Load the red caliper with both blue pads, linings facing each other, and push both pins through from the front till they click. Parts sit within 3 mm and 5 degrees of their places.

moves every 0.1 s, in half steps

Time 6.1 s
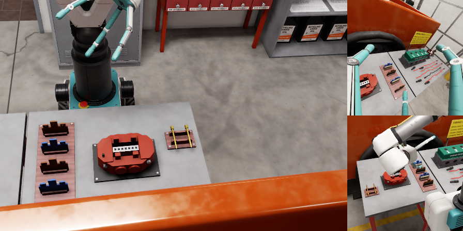C550 R463664448447538424421510560175t500404700i583548700m417548700e430589478

R501498502
R500502500t500506500i495497500m505497500
R496508497t500512500i490494500m510494500
R489520492501502497500t500511500i490494500m510494500
R483534484504504494500t500511500i491495500m509495500
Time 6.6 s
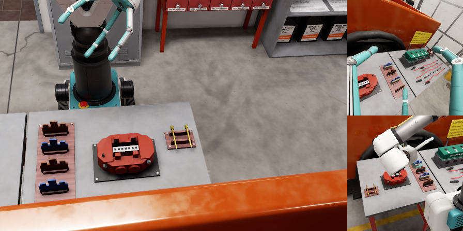C550 R463666448447539424421510560156t500416700i573542700m427542700e430590477

R473548473511510486500t500511500i490495500m510495500
R466562464516516478500t500511500i491495500m509495500
R460574458521524471500t500511500i491495500m509495500
R455584451524528468500t500511500i491494500m509494500
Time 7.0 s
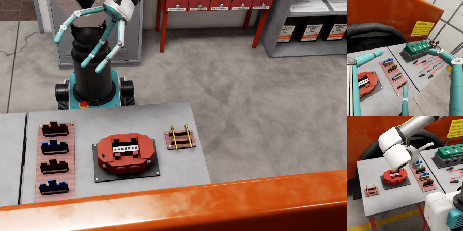C550 R458676443446549431427513567128t500430700i561536700m439536700e424593469

R454588450526532464500t500511500i491494500m509494500
R451592449527536466500t500511500i490494500m510494500
R452594450526538468500t500511500i490495500m510495500
R454598450527540470500t500511500i490495500m510495500e417568426
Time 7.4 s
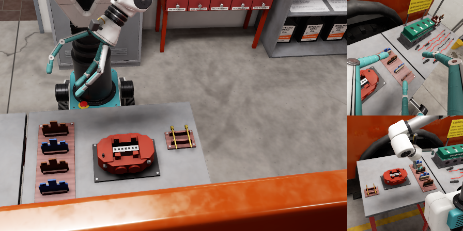C550 R450692436446568451444515582097t500446700i548528700m452528700e411602455

R456600450527540475500t500512500i490494500m510494500
R456600450528542476500t500512500i490494500m510494500
R458600454526540480500t500512500i490494500m510494500
R462596457525540483500t500505500i490494500m510494500
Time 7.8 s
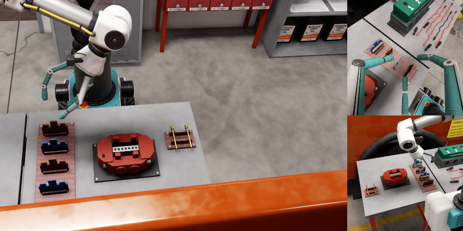C550 R443707430448580472463509593070t500460700i537521700m463521700e398614444

R467586463519532488500t500505500i495497500m505497500
R474576471513522491500t500503499i498499499m502499499
R481558481t500508498i493496498m507496498
R487542489t500501500i499499500m501499500
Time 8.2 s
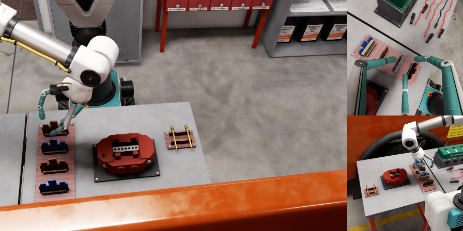C550 R438722425450586490481500598054t500467699i530517699m470517699e392625438

R493522495t500498501
R497510499500500500500
R500502500i501501500m499501500
hold
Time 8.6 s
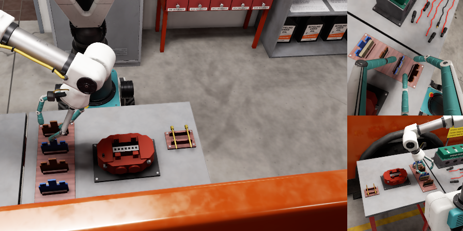C550 R436726423451587491481500598053t500467700i529516699m471516699e391627437

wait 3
R502496504
hold
R503494505
R502496504
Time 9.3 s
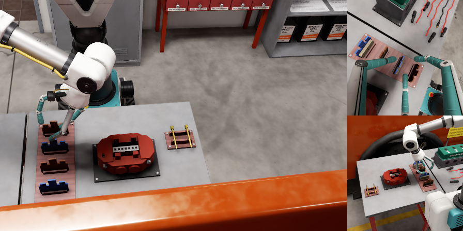C550 R436726423451587491481500598054t500467700i529517699m471517699e391627437

hold
hold
R501502502t500504500i497498500m503498500
R501506502t500505500i496498500m504498500
R503514501t500505500i496498500m504498500
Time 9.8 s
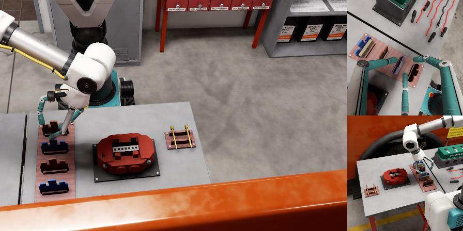C550 R436727423451587491481500598046t500471700i526515699m474515699e391627437

R502522499t500505500i496498500m504498500
R502530499t500505500i496498500m504498500
R499536498t500505500i496498500m504498500e510516493
R500538500t500505500i496498500m504498500e509522491
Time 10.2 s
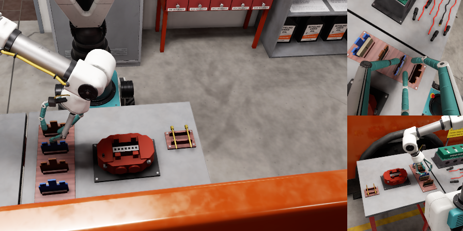C550 R436732423451587491481500598034t500478700i521512699m479512699e392629436

R500538500t500505500i496497500m504497500e509522491
R500534500t500505500i496497500m504497500
R500528500t500505500i496498500m504498500
R503520501t500505500i496498500m504498500
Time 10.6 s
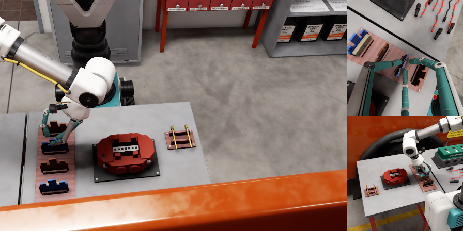C550 R436738423451587491482500598021t500485700i516509699m484509699e394632435

R503512501t500505500i496498500m504498500
R501506502t500505500i496498500m504498500
R501502502t500505500i496498500m504498500
Rt500505500i496498500m504498500
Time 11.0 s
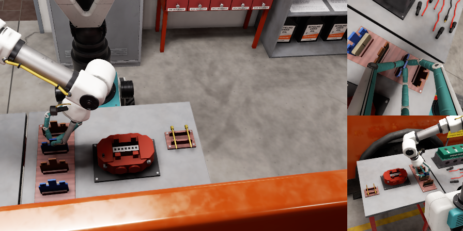C550 R436739422451587491481500598010t500491700i511507699m489507699e394633435

Rt500500499i496498500m504498500
Rt500499499i496497500m504497500
Ri496497500m499500500
Ri496497500
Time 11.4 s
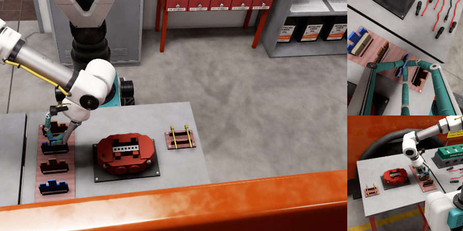C550 R436739423451587491481500598007t500489699i507505700m491506700e394633435

Rt500503499i497497498m504497498
Rt500508497i492494496m512493496
Rt500513495i487491493m517490493
R501498502t500513495i487491493m513491494
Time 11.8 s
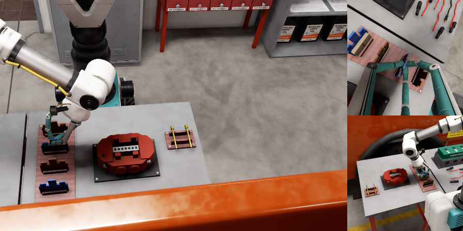C550 R436739423451587491481500598001t500491698i505504698m496504698e394633435

Rm511491495
Ri487491494
hold
R502490504i488490494m511491495
R502480504
R504460503
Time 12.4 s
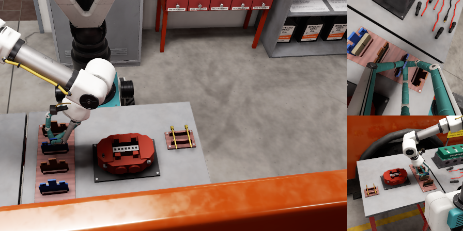C550 R436738423451587491481500598001t500491698i504503698m495503698e394633435

R504438503500496500500t500512496i487491494m514491494
R512424505500476500500
R519420511500444500500
R530426514501410502500e485442528
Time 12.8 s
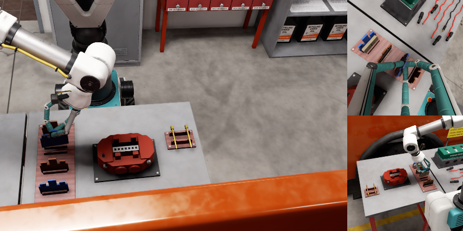C550 R438727423454587483465500594001t500491699i504504699m496503698e392627437

R539434514499386503500e477444530
R543442514499374503500e459450530
R547448512500370500500e436464528
R550456510500370500500e419476526
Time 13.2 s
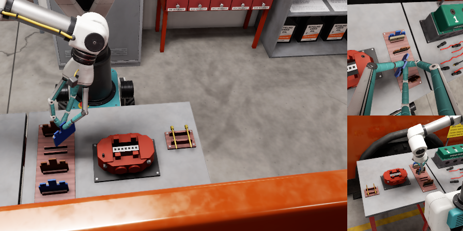C550 R445719423471587459418499557001t500491699i504504699m496503698e387618442

R554464508500370500500e405494522
R559474506501368502500e393516515
R561484500501368502500e387536511
R562490497500368500500e386554509
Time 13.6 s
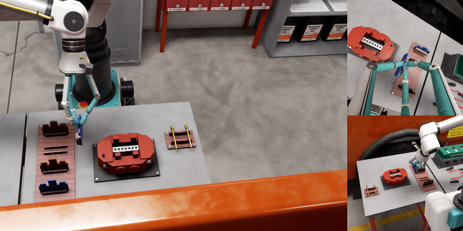C550 R458715422510587452402499478001t500491699i504504699m496503698e371618446

R561496496498370501500e390568505
R560496494497374499500e403582500
R559496492497380499500e425586494
R557498489499384498500e450594485
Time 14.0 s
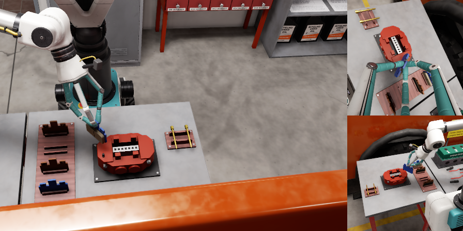C550 R469715422538587469439498421001t500491699i504504699m496503698e357629446

R559498488499388498500e472614472
R562498489499388498500e494646458
R566502493498396496500e528654450
R571508497498408496500e556628451
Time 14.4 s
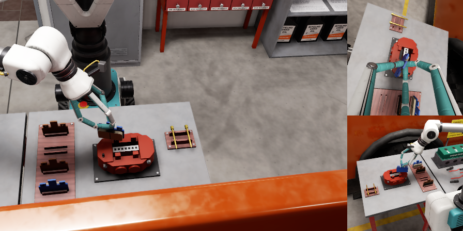C550 R480716422549587496495499400001t500491699i504504699m496503698e356649440

R569508503498432496500
R558506508
R540504508
hold
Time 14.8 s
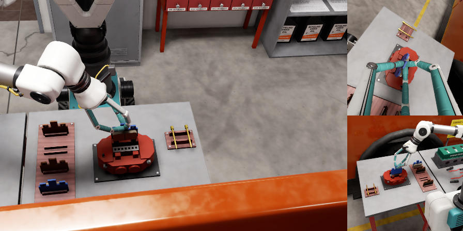C550 R488717423550586507517498402001t500491699i504504699m496503698e365658434

R507500505498498501500
R501498502
hold
hold
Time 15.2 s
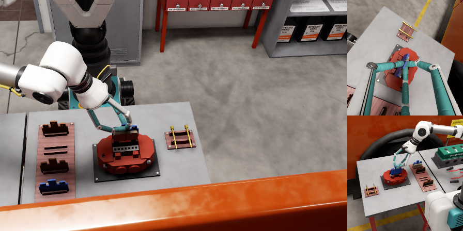C550 R489718423550587507518498402001t500491699i504504699m496504698e366659434

R501504502498502501500
R502514504496502502500
R501520506495502503500
R500524509
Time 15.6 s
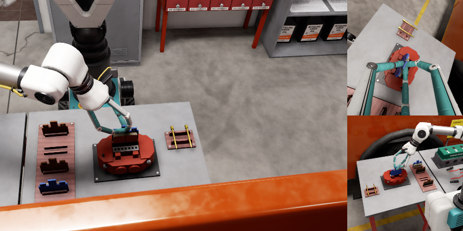C550 R489720423549587505517496402001t500491699i504504699m496503698e366659434

R500524509
R499526507
R500530504
R501534502
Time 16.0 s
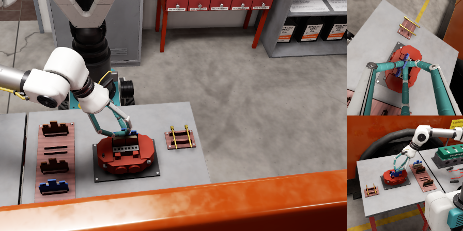C550 R489725424549587505517496402001t500491699i504504699m496504698e366661434

R501540502
R503540501
R503534501
R501526502
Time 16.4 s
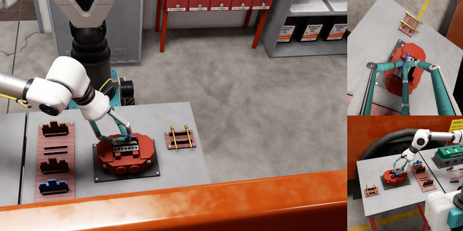C550 R489732424548587505517496402001t500491699i504504699m496503698e366664434

hold
R501504502
hold
hold
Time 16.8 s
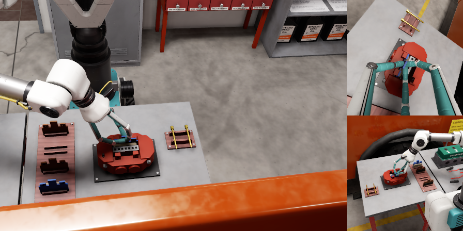C550 R489733424549587505517496402001t500491699i505504699m496503698e366666434

hold
Rt500509497i490493495m510493496
Rt500503499i496498499m503498499
R501496502t500499500i501500500m499500500
R501494502t500499500i501500500m499500500e498494501
R501486502t500499500i502501500m499501500
R501474502t500498500m498501500
